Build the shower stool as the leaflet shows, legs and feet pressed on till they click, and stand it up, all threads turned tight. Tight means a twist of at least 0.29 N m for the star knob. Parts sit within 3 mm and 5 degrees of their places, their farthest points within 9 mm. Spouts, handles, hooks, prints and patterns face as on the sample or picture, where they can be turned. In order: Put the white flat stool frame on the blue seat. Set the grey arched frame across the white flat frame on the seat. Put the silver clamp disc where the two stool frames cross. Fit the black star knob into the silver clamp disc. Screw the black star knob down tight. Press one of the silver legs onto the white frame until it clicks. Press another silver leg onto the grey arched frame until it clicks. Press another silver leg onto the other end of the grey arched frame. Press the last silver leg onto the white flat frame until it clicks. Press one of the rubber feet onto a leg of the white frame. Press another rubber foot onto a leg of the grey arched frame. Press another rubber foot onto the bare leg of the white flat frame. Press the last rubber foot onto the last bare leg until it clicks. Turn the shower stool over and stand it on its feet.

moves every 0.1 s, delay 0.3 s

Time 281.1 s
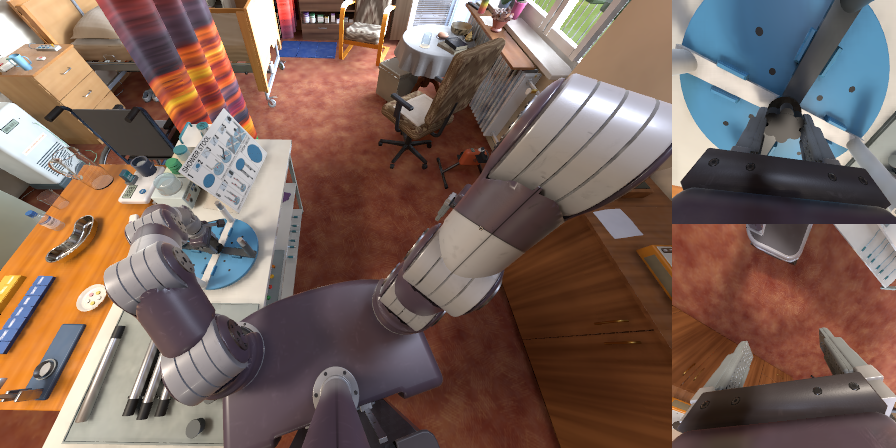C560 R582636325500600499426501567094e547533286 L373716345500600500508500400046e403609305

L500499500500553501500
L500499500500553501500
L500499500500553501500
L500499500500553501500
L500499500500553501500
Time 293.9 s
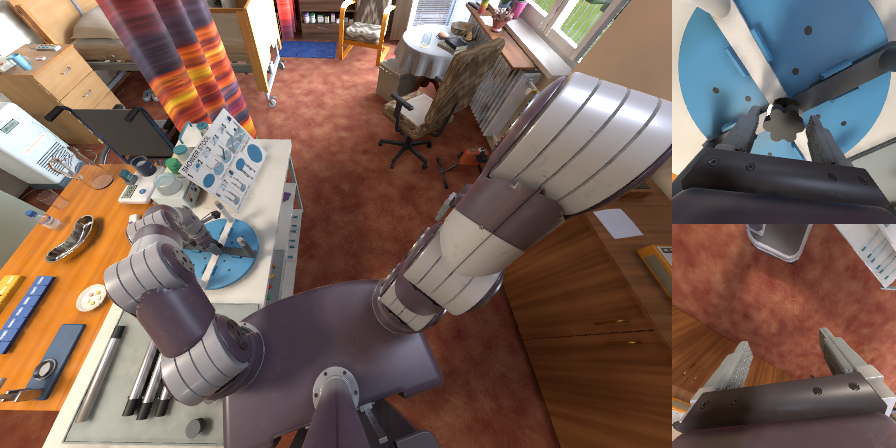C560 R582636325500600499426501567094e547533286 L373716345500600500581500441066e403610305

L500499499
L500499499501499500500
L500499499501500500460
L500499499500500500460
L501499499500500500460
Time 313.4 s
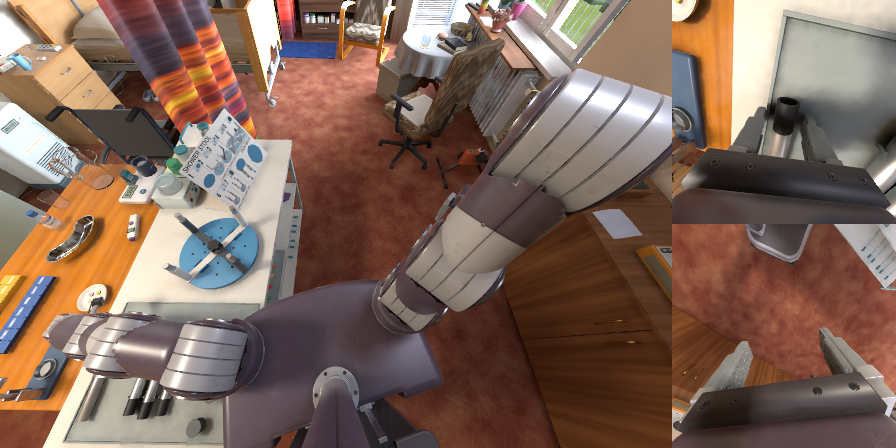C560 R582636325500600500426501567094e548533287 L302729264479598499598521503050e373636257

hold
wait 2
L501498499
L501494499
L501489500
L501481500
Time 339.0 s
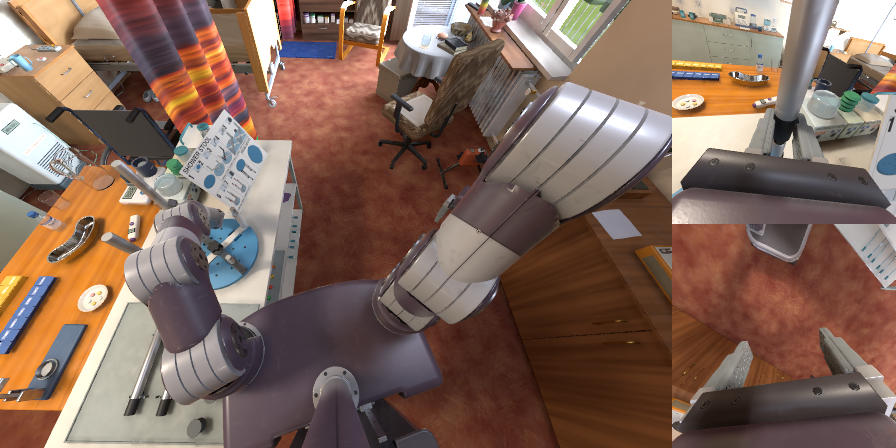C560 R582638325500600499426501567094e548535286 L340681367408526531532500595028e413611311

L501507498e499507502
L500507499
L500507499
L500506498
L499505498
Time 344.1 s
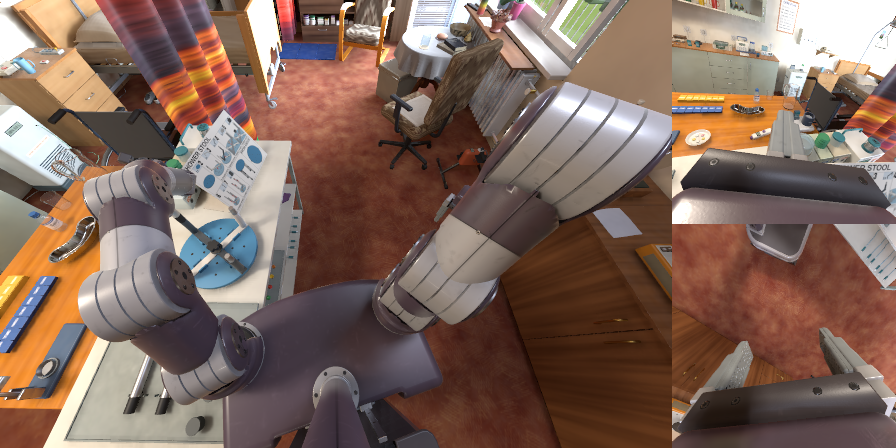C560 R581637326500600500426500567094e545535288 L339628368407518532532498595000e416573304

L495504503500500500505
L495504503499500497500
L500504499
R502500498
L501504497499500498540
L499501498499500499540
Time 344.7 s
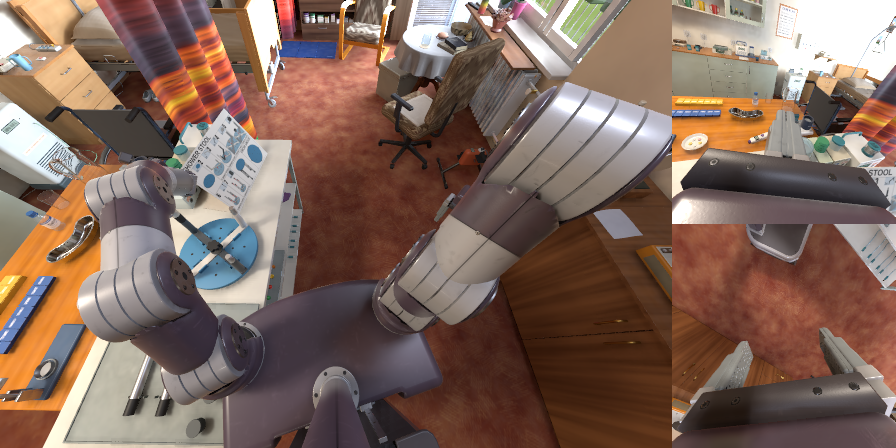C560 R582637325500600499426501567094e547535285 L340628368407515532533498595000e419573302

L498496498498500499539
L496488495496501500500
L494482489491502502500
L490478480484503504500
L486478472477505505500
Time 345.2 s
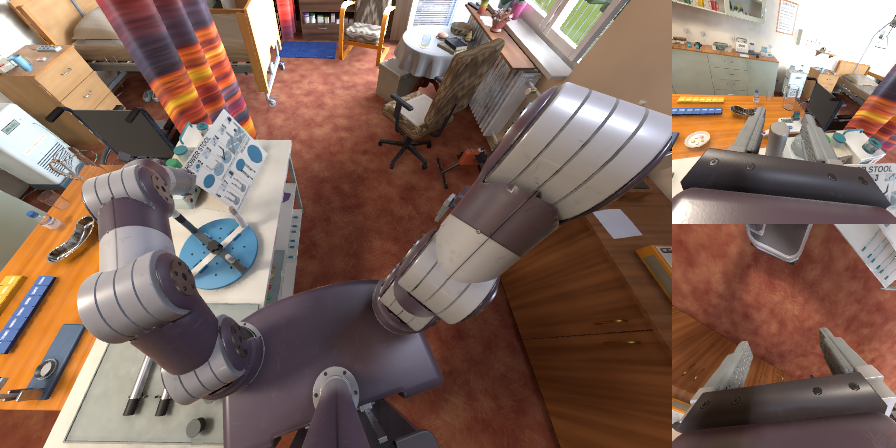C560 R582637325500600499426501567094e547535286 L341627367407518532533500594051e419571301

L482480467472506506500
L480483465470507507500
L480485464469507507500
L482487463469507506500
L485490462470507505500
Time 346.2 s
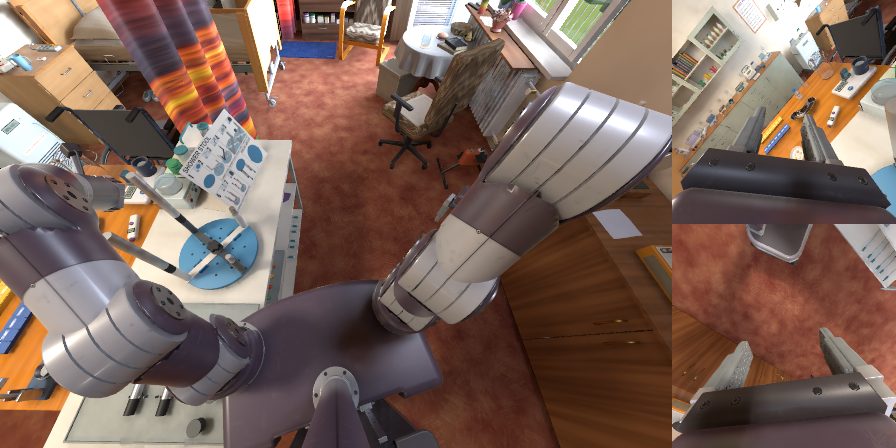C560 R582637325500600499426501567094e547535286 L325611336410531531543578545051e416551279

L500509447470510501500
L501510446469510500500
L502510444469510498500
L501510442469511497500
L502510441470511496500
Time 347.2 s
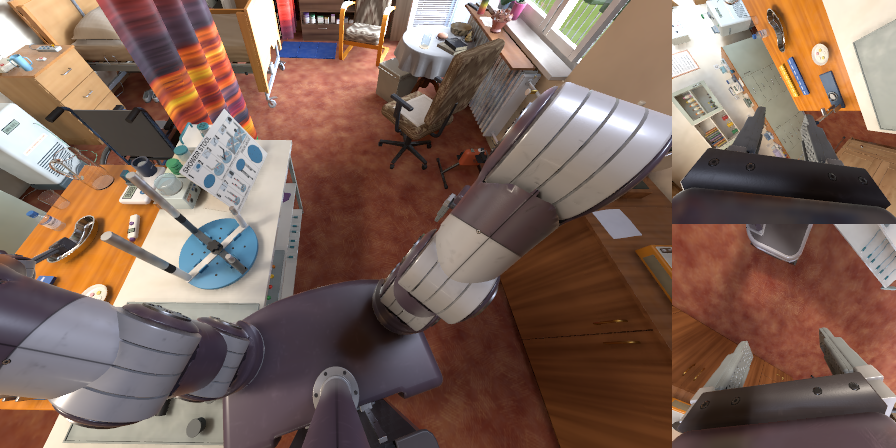C560 R582637325500600499426501567094e547535286 L326620276422562513536560428051e422539254

L512535458476518491500
Re500501500 L513539464478519490500e479507491
L515543469480520490500e475508490
L516546470481522489500e475514489
L517547472481524488500e475518488
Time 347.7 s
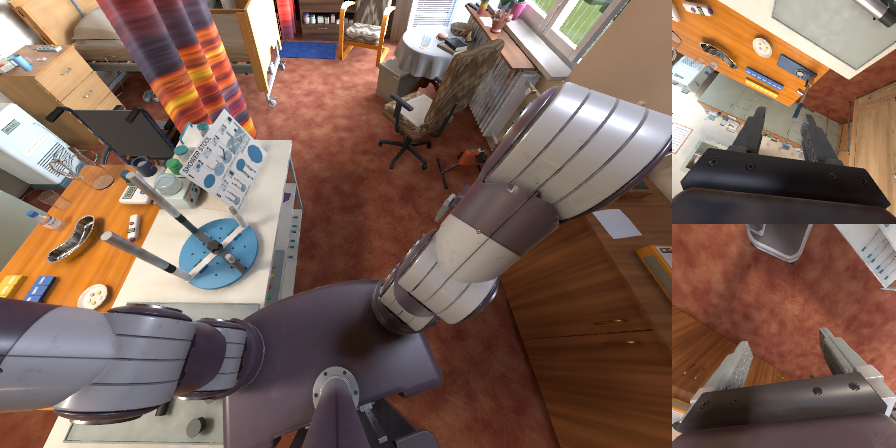C560 R582637325500600500426501567094e547535287 L331632253435576502516517403051e418540250

L517545473482524488500e476520488
L518544475484524488500e476521486
L519544476486525488500e476523485
L518543476488526488500e476524483
L519545475489528487500
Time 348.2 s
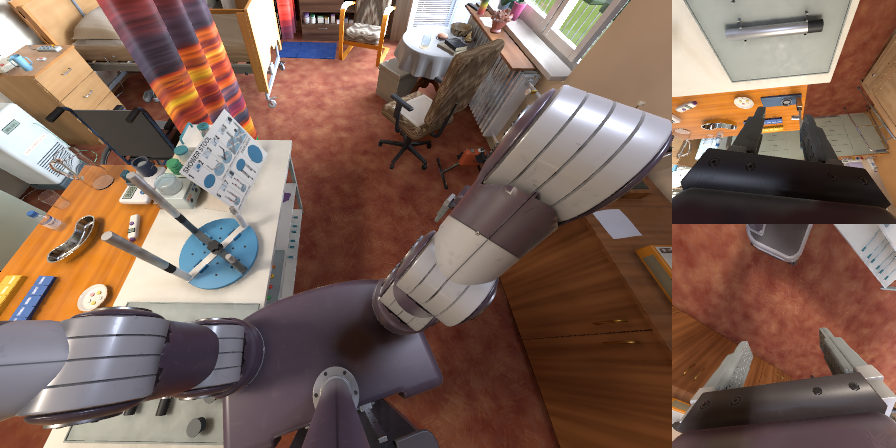C560 R582637325500600500426501567094e547535286 L340657238452588498472482406051e405547244

L520545476490528486500
L520544477492528487500
L518541480495528488500
L516537482497526489500
L513530485498521492500
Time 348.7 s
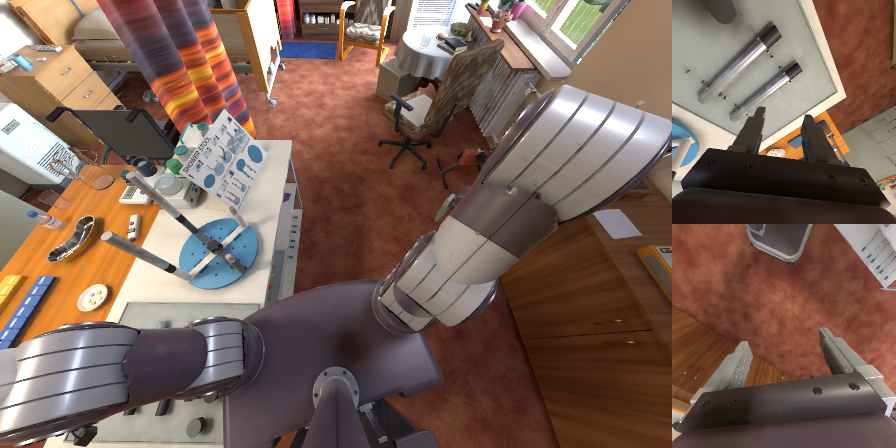C560 R582637325500600500426500567094e547535286 L352684224476597497421479442051e387564231

L509521490499514495500
L506514494499509496500
L505512496499508497500
L504512495500508497500
L504512495501508496500
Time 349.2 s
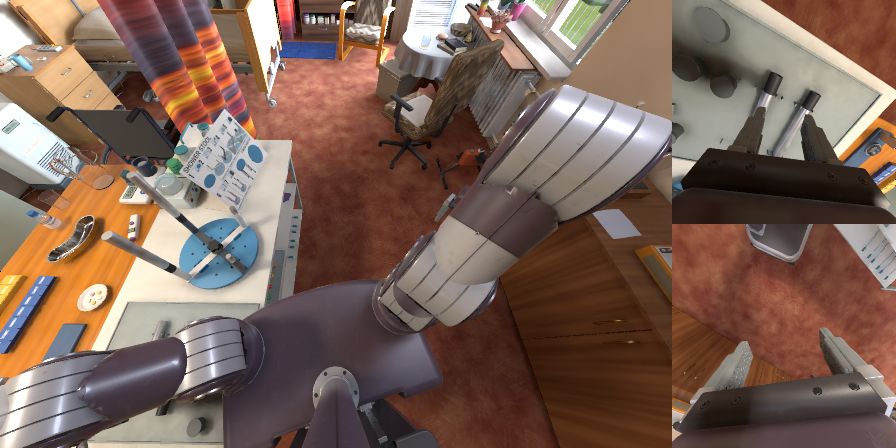C560 R583637325500600500426500567094e548535287 L360701216490600500403491478051e379576222

Re499503498 L504514494501508496500e499515494
L505521493501510495500e501522493
Re495507495 L506522494501510495500e501515498
L506515493
L507511494499506496500
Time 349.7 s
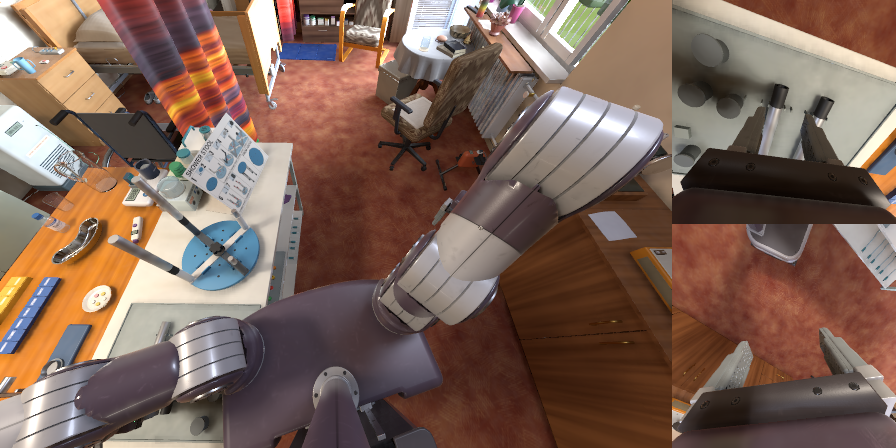C560 R582640325500600499426501567094e547538286 L362712213495600501400495493051e376587217

hold
L501500501
hold
hold
hold
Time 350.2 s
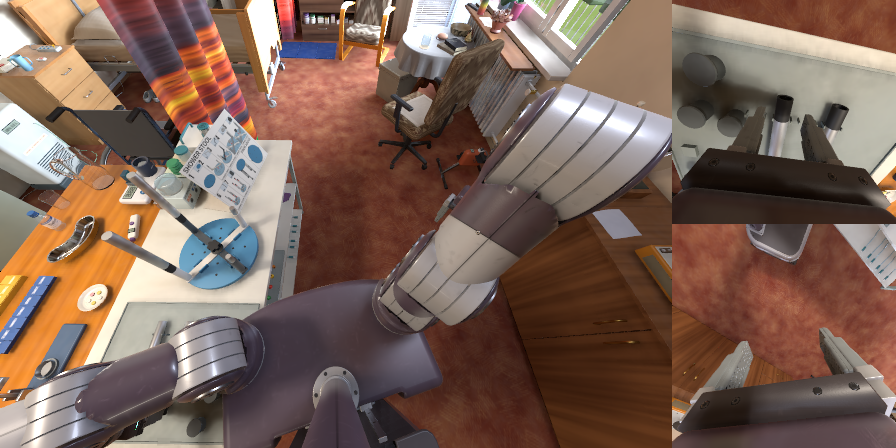C560 R582637325500600500426501567094e547535287 L364715211500600502400500501051e376589216

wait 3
L501499501
hold
hold
L501504501501500500500
L501510502502500500500
L502517502503499500500
L502522502503499500500
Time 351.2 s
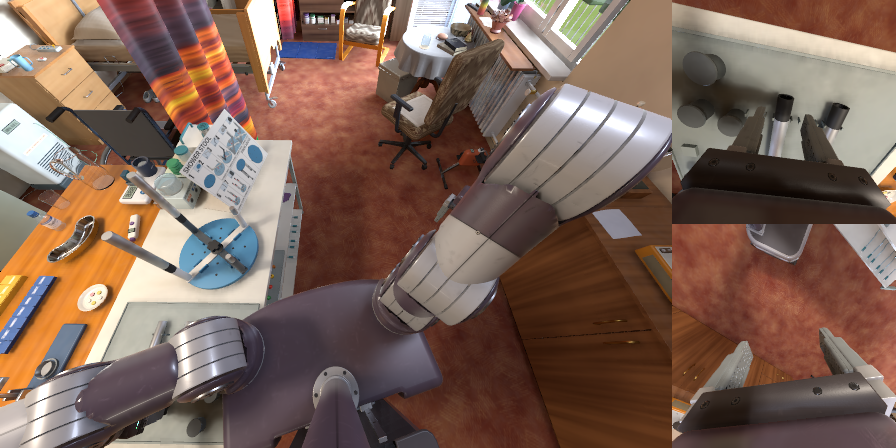C560 R582637325500600500426501567094e547535287 L364716212500600502400500501051e376589216

L502522502503500500500
L501519501
L500515500
L500512500
L500506500
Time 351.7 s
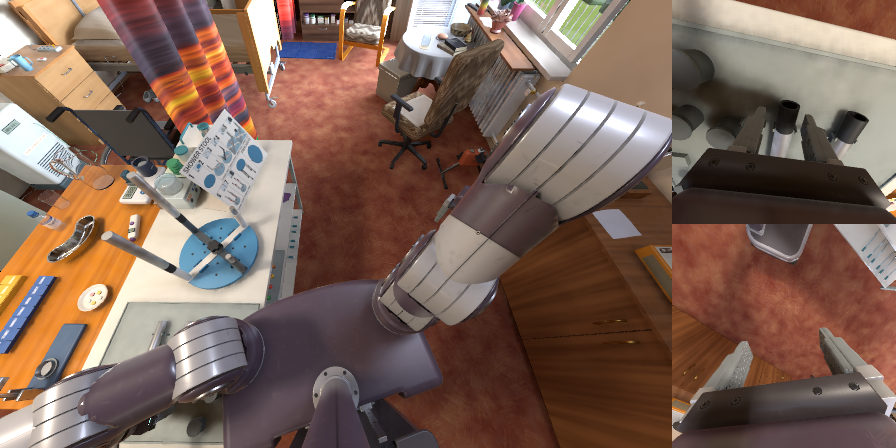C560 R582637325500600500426501567094e548535287 L365726213501600508400501501051e375599214

L500502501
hold
hold
L501499500500500500460
L501499500500500500460
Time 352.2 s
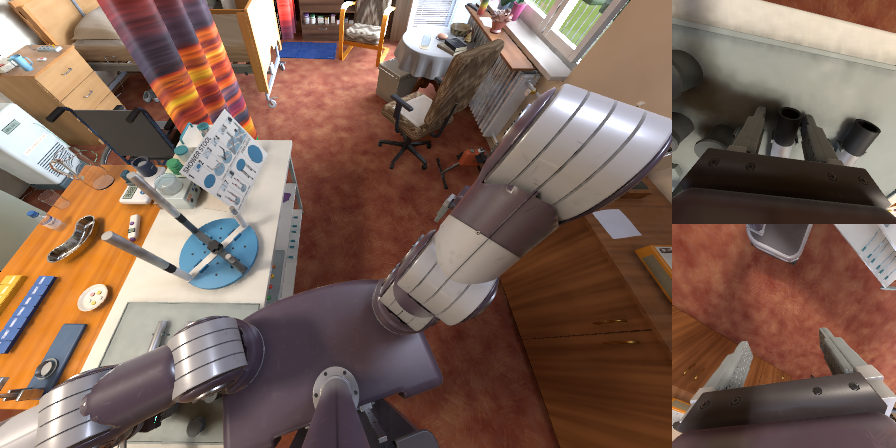C560 R582637325500600500426501567094e547535287 L365731213501600508400500501051e374605214

L501499500500500500464
hold
hold
hold
hold
L502495501
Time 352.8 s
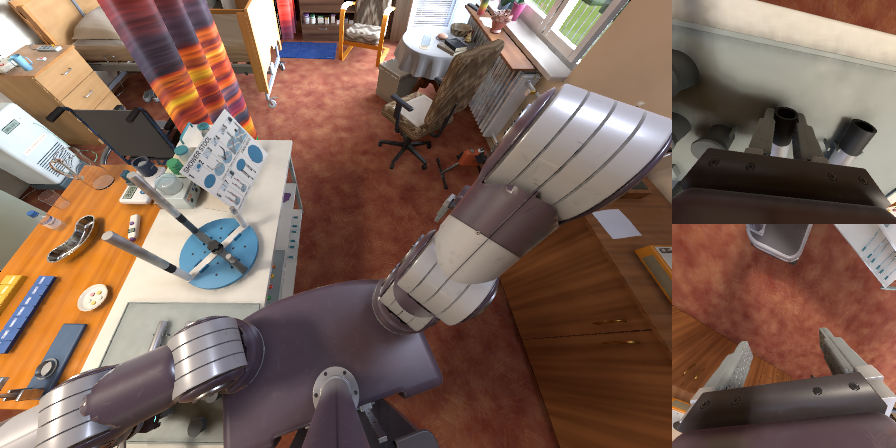C560 R583637325500600500426501567094e548535287 L365731213500600508400500501028e375604213

L502489501
L502481501
L502476501
L502476501
L502481501
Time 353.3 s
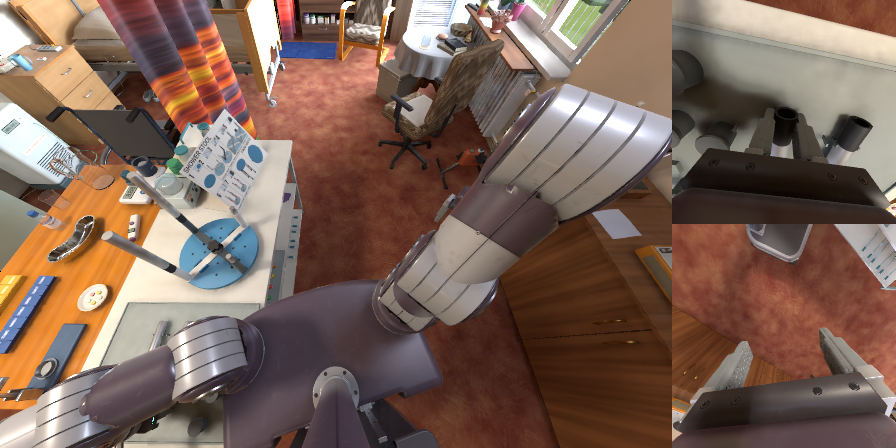C560 R583637325500600500426501567094e548535287 L365728213501600507400501501028e375602214

L501488501
L500494501
hold
hold
L504498507503500499500
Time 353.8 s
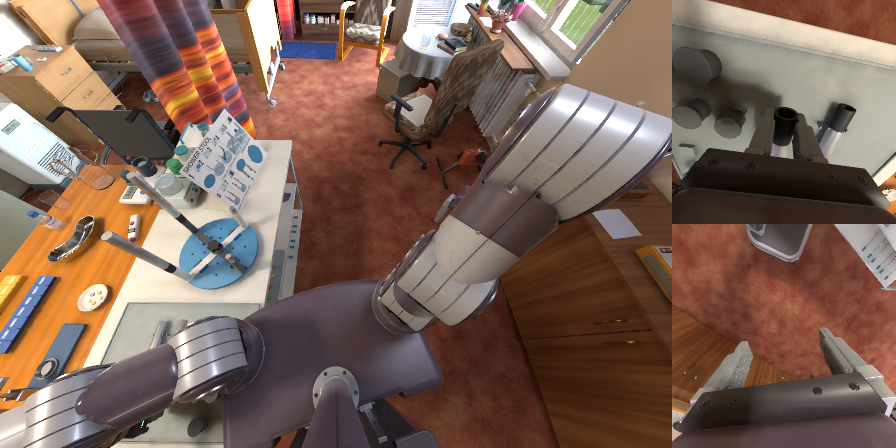C560 R582637325500600500426501567094e547535287 L365719213500600507400500501028e376593214

L508497515506500497500
L514494527511501494500
L520492540515501492500
L524489550519501491500
L526486556522500490500
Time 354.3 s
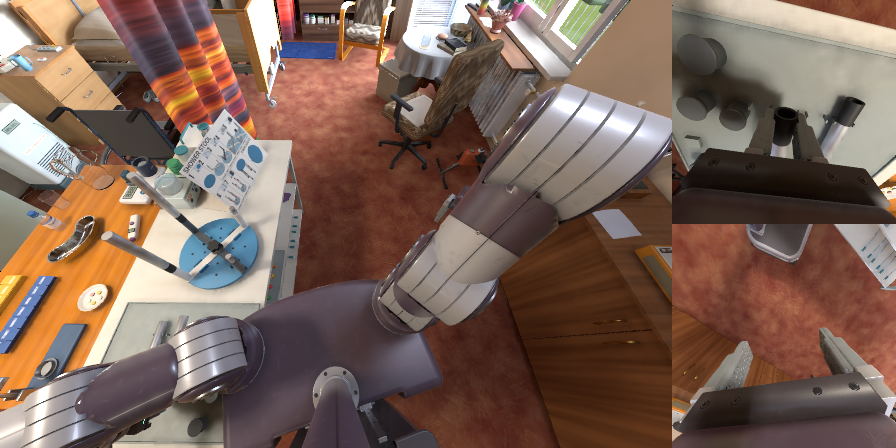C560 R582637325500600500426501567094e547535287 L367718217504599513400504501028e376592215

L525483558524499491500
L523481558524499492500
L521479558525498494500
L519477558525497495500
L517474558525496497500
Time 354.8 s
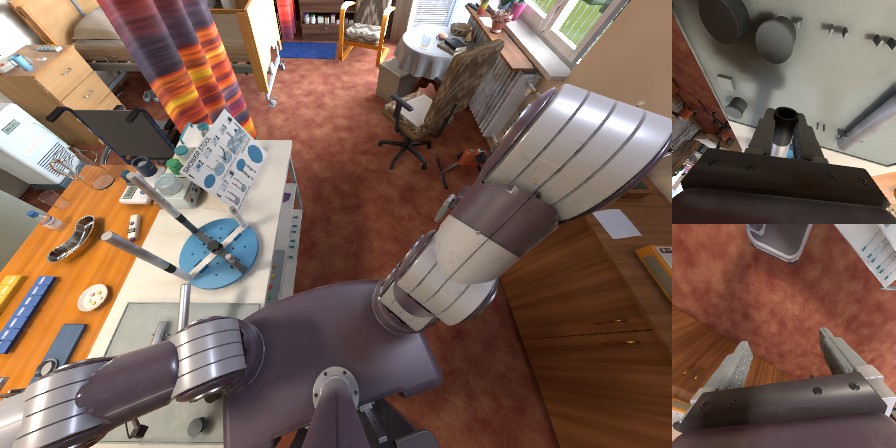C560 R582637325500600500426501567094e547535287 L381710248520583552402520506028e374592220

L516473559526496499500
L515474558526495500500
L515474557526494501500
Re500501500 L515474557525494502500e489526530
L515475557524495504500
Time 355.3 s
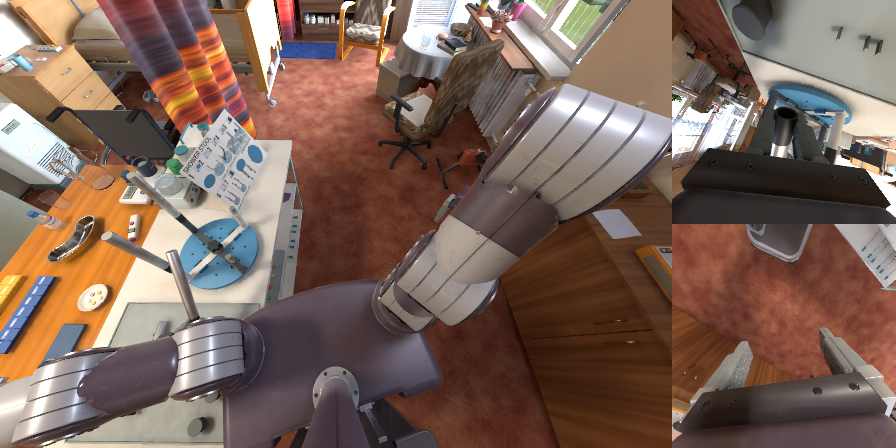C560 R582637325500600500426501567094e547535287 L389697280519551584403522509028e370599228

L516476556524495505500
L517478554522496506500
L519482549519497507500
L519486545516497507500
L516492535512498505500
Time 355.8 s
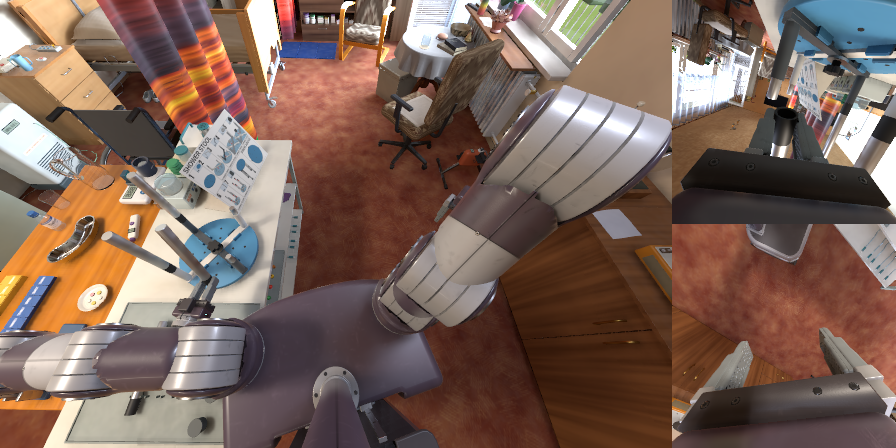C560 R582637325500600500426501567094e548535286 L396685307510515598401513508028e367610246

L513496525509499504500
L507500514505499503500
L503502504
L501501500
hold
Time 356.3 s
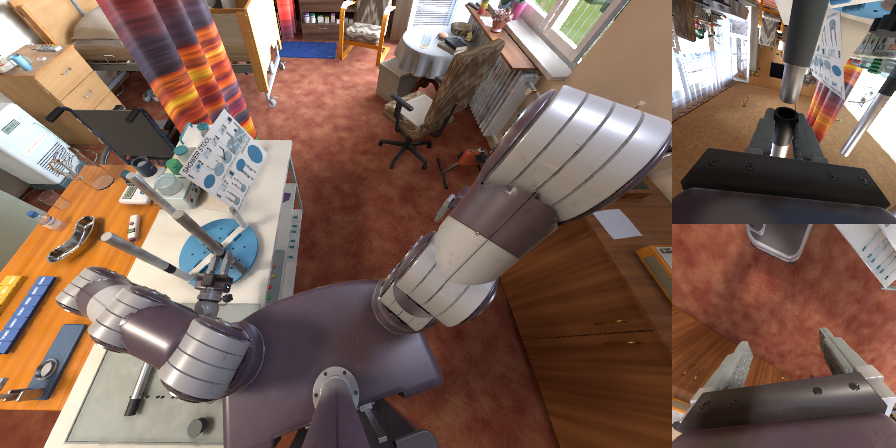C560 R582637325500600499426501567094e547535286 L403680326507493600400501507028e373621277

hold
hold
L501500500
L501502499
L501505498
L501507498
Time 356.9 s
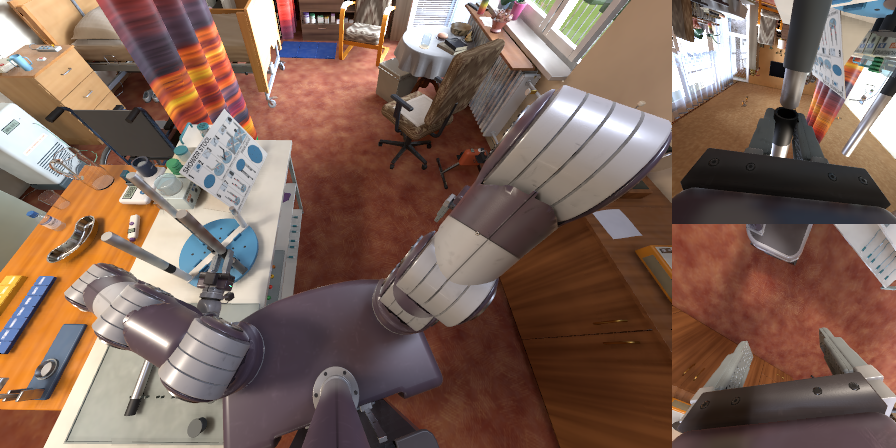C560 R582637325500600499426501567094e547535286 L404681327506493600400500506028e374623280

L500507499
L500507499
L501507499
L502507499
L501504499
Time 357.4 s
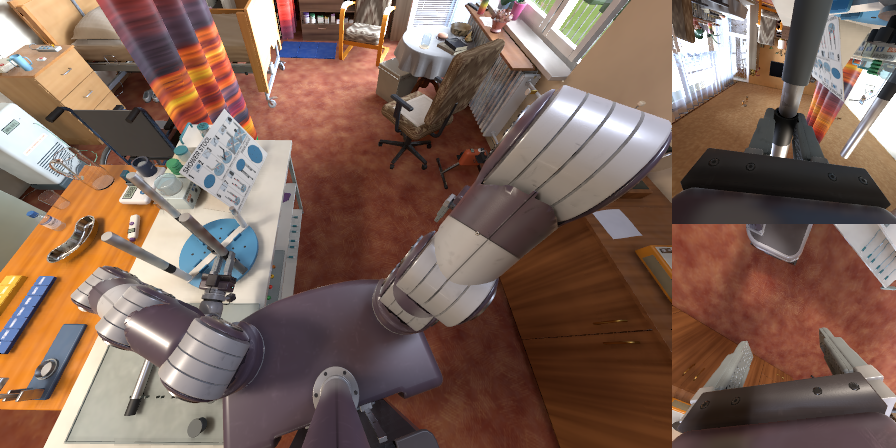C560 R582637325500600499426501567094e547535286 L404685327506492600400500506028e375626279

hold
hold
hold
L501502499
L501506499
L501510499
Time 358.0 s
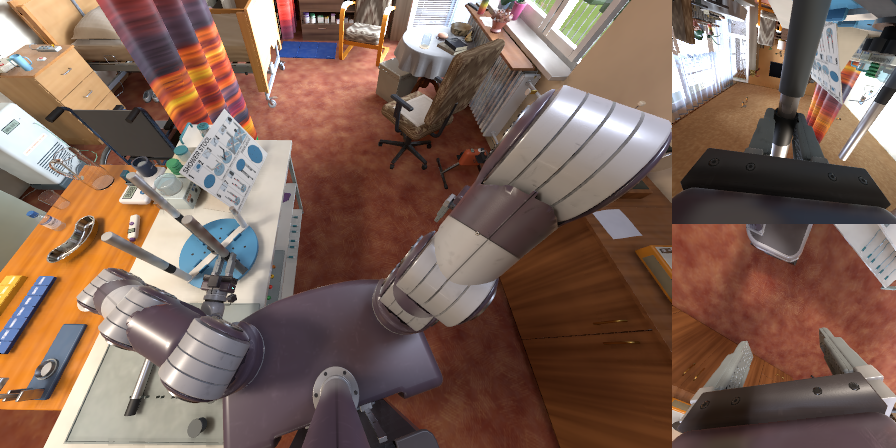C560 R582637325500600499426501567094e547535286 L404687327506493600400500506028e375628279

L501513499
L501512499
L501509499499500501522
hold
L501498499
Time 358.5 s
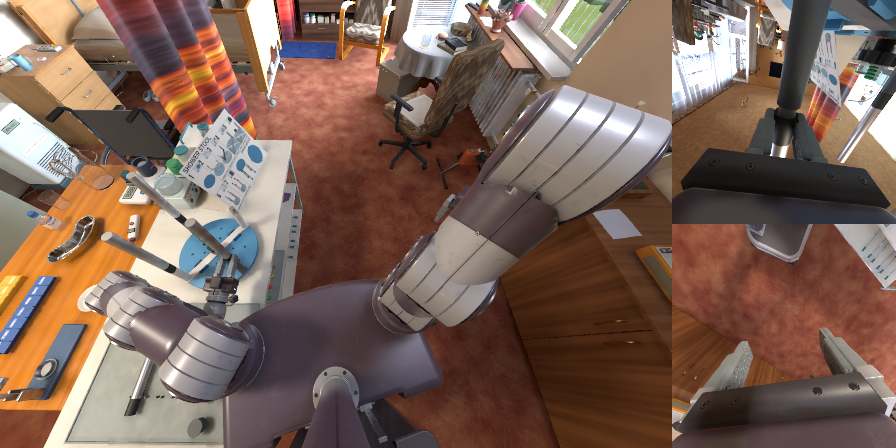C560 R582637325500600499426501567094e547535286 L404692327506492600400500506028e376633278

L501486499
L501473500
L500458500
L500448500
L501443499
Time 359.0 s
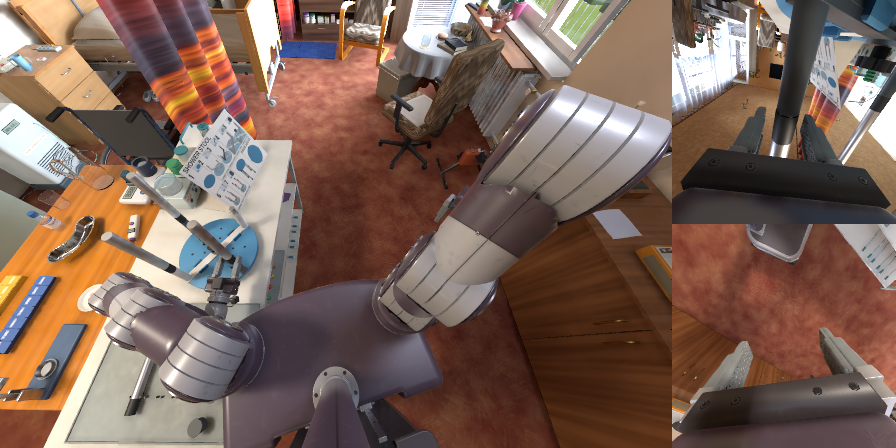C560 R582637325500600499426501567094e547535286 L404690326506493600400500506050e375629279

L501440500
L500438500
L500438500
L501441499
Re500499500 L501442500e524436489
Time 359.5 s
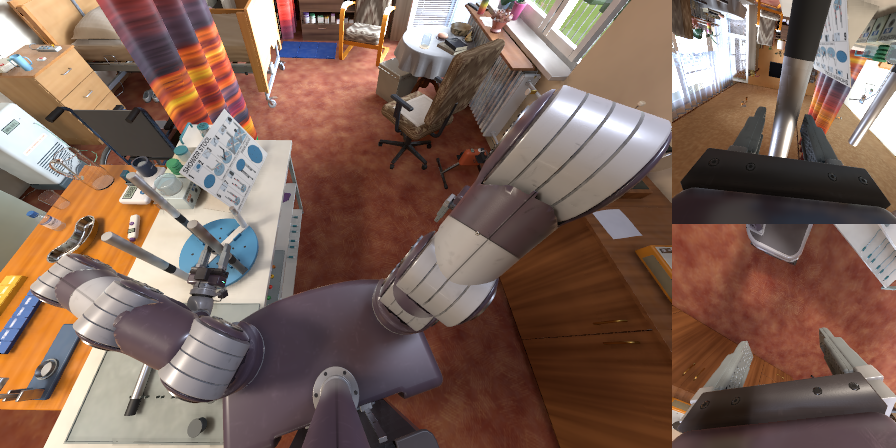C560 R582637325500600499426501567094e547535286 L404661327506494600400500506050e374599279

L500446500e532438487
Re499501499 L501451501e535445486
L501464502
L500477502501501500460
L499488502501500500460
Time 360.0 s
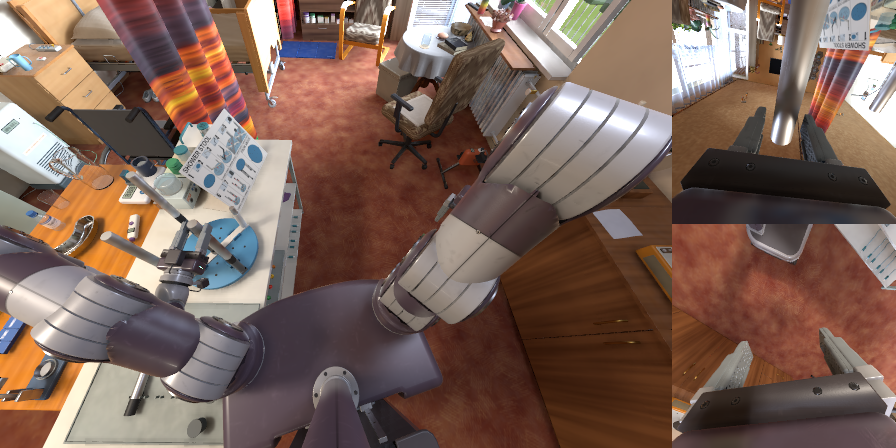C560 R582636325500600499426501567094e547534286 L404630327506494600400500506050e388564274

L499494502501500500460
L499499501501500500480
L500502500
L501505500
L501507500
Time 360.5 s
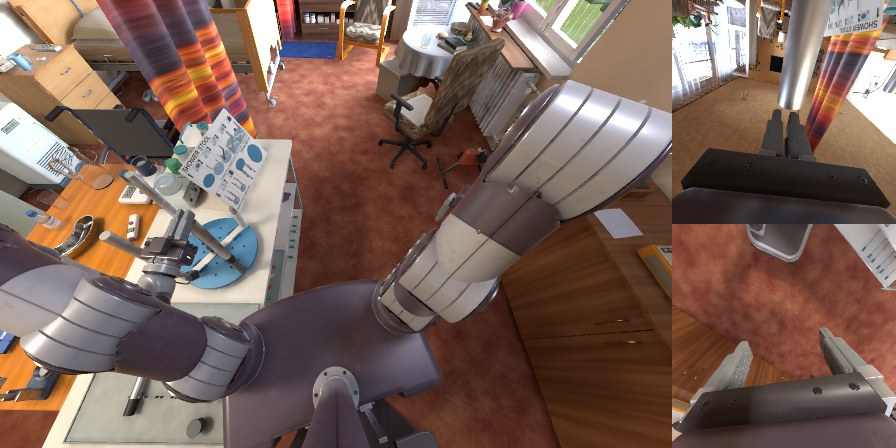C560 R582636325500600499426501567094e547534286 L404621328506493600400500506010e393557273

L500509499
L500511499
L500513499
L501516500
L500518501
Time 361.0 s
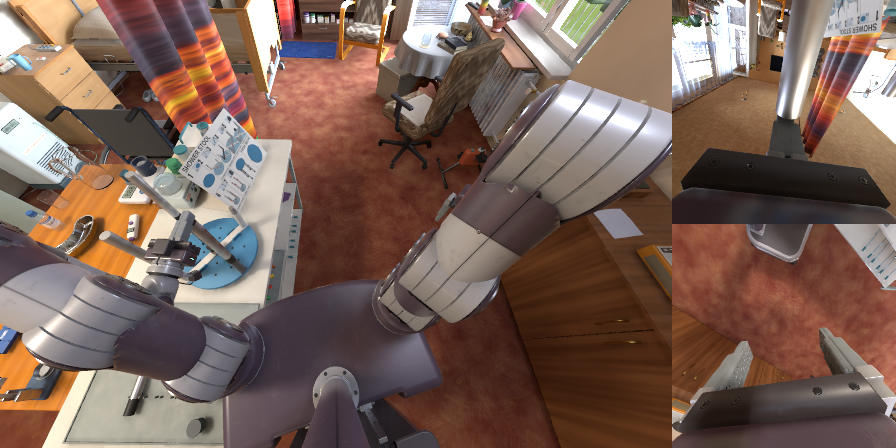C560 R582636325500600499426501567094e547534286 L404625328506492600400500506000e390562274

L499520501
L496502503500500499510
L496502504499500499505
hold
hold
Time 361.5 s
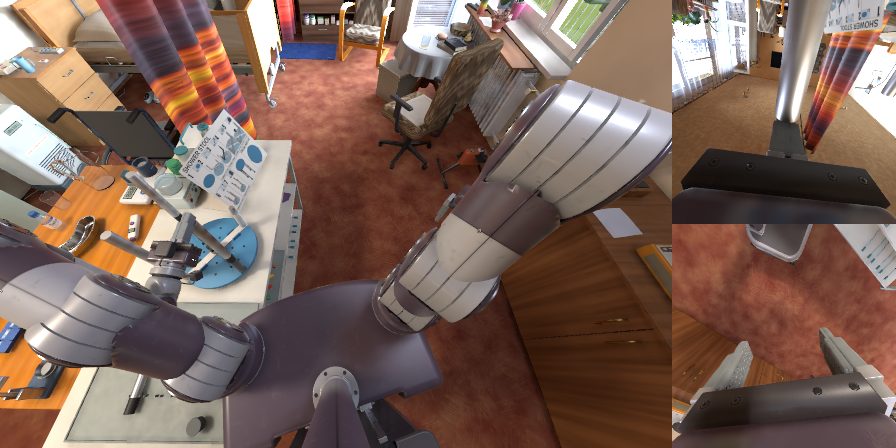C560 R582637325500600500426500567094e546535288 L402625329506490599400498506001e387564277

hold
L498501500
L498500500
L499499501
hold
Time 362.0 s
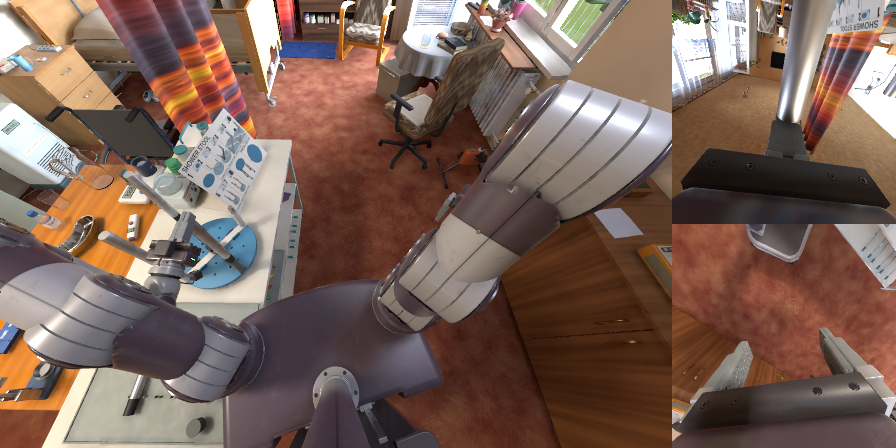C560 R582636325500600500426500567094e546534286 L403625329506490599400498506001e389563275

hold
L500496499
L500492498500499501500
L496490496498497503500
Re500499500 L489489493496494506540e517478484
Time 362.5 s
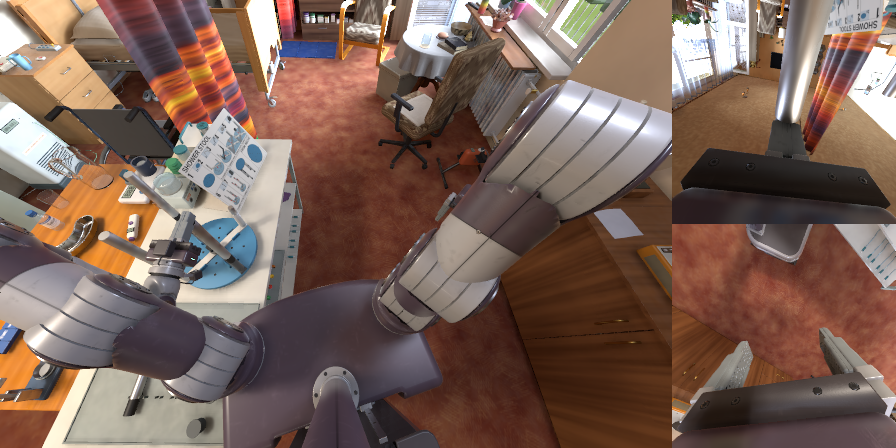C560 R582636325500600499426501567094e547534286 L403625329506490599400499506000e390563275

Re500498500 L479491488492490510540e524474477
Re500498500 L472495483488486513535e528472473
L465500478485483516500
L461503474483481517500
L458505469480481517500
